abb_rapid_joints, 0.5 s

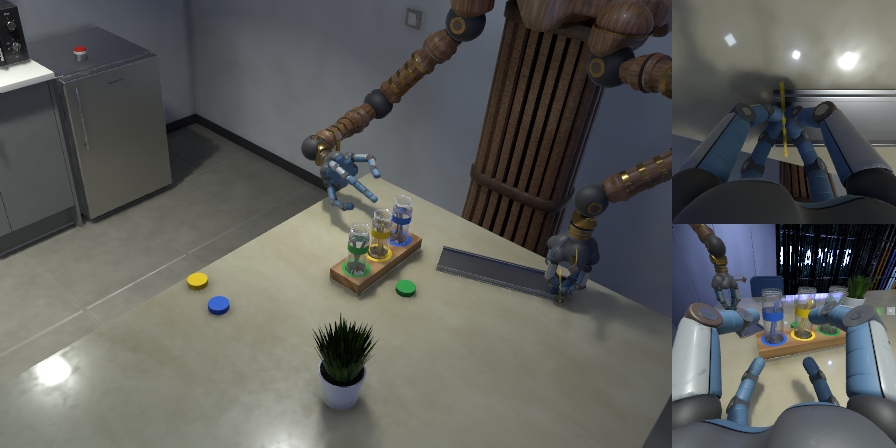R joints 84 37 -92 96 125 -62 49, 645 -174 129, 28 96 0, 68 -20 -70, 97, tips 0 -58 179, 59 0 179, 0 58 179, -59 -1 179. L joints 70 102 -127 124 79 -53 -150, 493 411 22, 0 0 -100, 92 -39 0, 7, tips 0 14 177, 14 -2 177, 1 -13 177, -13 2 177. Torso joints 517. Base. Camera 1910 758 1123, -63 -51 -58, -66 75 6
T_ROB_R: MoveAbsJ [83.8,36.7,-91.7,96.1,125.0,-62.2,48.6], vmax, fine, tool0;
T_ROB_R: g_MoveTo 97.3;
T_ROB_R: Set_thumb [0.0,-58.5,178.8];
T_ROB_R: Set_index [58.8,0.0,178.7];
T_ROB_R: Set_middle [0.3,58.4,179.0];
T_ROB_R: Set_ring [-58.7,-0.5,178.8];
T_ROB_L: MoveAbsJ [70.1,101.9,-127.1,123.5,78.7,-52.5,-149.6], vmax, fine, tool0;
T_ROB_L: g_MoveTo 7.1;
T_ROB_L: Set_thumb [0.0,13.7,177.2];
T_ROB_L: Set_index [13.9,-1.6,177.1];
T_ROB_L: Set_middle [1.3,-13.0,176.8];
T_ROB_L: Set_ring [-13.0,2.1,176.6];
Set_torso [517.0];
Set_base [0.0,0.0,0.0];

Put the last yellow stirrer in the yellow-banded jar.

T_ROB_R: MoveAbsJ [83.9,36.8,-91.7,96.4,125.0,-62.2,48.8], vmax, fine, tool0;
T_ROB_R: g_MoveTo 97.7;
T_ROB_R: Set_thumb [0.0,-59.0,178.2];
T_ROB_R: Set_index [58.7,0.5,177.9];
T_ROB_R: Set_middle [0.4,59.1,179.1];
T_ROB_R: Set_ring [-58.6,-0.4,178.9];
T_ROB_L: MoveAbsJ [70.7,105.4,-123.8,125.5,79.7,-51.9,-149.0], vmax, fine, tool0;
T_ROB_L: g_MoveTo 0.0;
T_ROB_L: Set_thumb [0.0,8.0,174.1];
T_ROB_L: Set_index [3.8,2.4,172.0];
T_ROB_L: Set_middle [-0.9,-5.6,172.0];
T_ROB_L: Set_ring [-5.8,-1.9,172.4];
Set_torso [515.2];
Set_base [0.0,0.1,0.0];
